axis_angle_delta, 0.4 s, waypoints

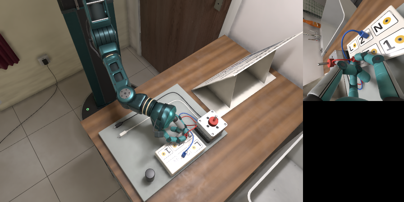R 610 135 927, 61 52 -60, -50 -33 -80, 20, tips 0 29 106, 11 6 148, -12 7 149. Base. Camera 820 -107 1607, -48 24 -84, 41 91 2

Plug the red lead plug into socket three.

position: 0.0 0.0 0.0; gripper: 3.2; thumb: 0.0 0.0 -0.2; index: 0.8 0.5 -0.2; middle: -0.8 0.5 -0.1
